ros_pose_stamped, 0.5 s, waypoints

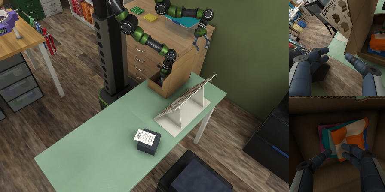R 534 13 65, -1 27 -96, -4 96 27, 23, tips 0 -21 145, 12 19 147, -12 19 146. L 606 288 268, 65 -48 -59, -76 -43 -49, 39, tips 0 29 145, 12 -27 147, -12 -27 147. Base. Camera 1198 -904 1204, -45 46 -77, 69 72 2
right_pose: {position: {x: 0.5340, y: 0.0128, z: 0.0652}, orientation: {x: 0.019, y: -0.991, z: -0.135, w: 0.001}}
right_gripper: {position: 0.0228}
right_thumb: {thumb_x: 0.0000, thumb_y: -0.0207, thumb_z: 0.1454}
right_index: {index_x: 0.0115, index_y: 0.0192, index_z: 0.1465}
right_middle: {middle_x: -0.0115, middle_y: 0.0193, middle_z: 0.1464}
left_pose: {position: {x: 0.6059, y: 0.2878, z: 0.2680}, orientation: {x: -0.714, y: 0.535, z: -0.452, w: 0.001}}
left_gripper: {position: 0.0387}
left_thumb: {thumb_x: 0.0000, thumb_y: 0.0286, thumb_z: 0.1455}
left_index: {index_x: 0.0115, index_y: -0.0271, index_z: 0.1471}
left_middle: {middle_x: -0.0115, middle_y: -0.0272, middle_z: 0.1470}
base: {forward: 0.0000, left: 0.0000, turn_left: 0.000}

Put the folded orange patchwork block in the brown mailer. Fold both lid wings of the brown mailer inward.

right_pose: {position: {x: 0.5221, y: -0.0103, z: 0.1570}, orientation: {x: -0.036, y: -0.986, z: -0.148, w: -0.061}}
right_gripper: {position: 0.0230}
right_thumb: {thumb_x: 0.0000, thumb_y: -0.0217, thumb_z: 0.1454}
right_index: {index_x: 0.0115, index_y: 0.0203, index_z: 0.1465}
right_middle: {middle_x: -0.0115, middle_y: 0.0203, middle_z: 0.1464}
left_pose: {position: {x: 0.6060, y: 0.2876, z: 0.2679}, orientation: {x: -0.714, y: 0.535, z: -0.452, w: 0.001}}
left_gripper: {position: 0.0390}
left_thumb: {thumb_x: 0.0000, thumb_y: 0.0285, thumb_z: 0.1455}
left_index: {index_x: 0.0115, index_y: -0.0269, index_z: 0.1470}
left_middle: {middle_x: -0.0115, middle_y: -0.0271, middle_z: 0.1470}
base: {forward: 0.0000, left: -0.0002, turn_left: 0.000}
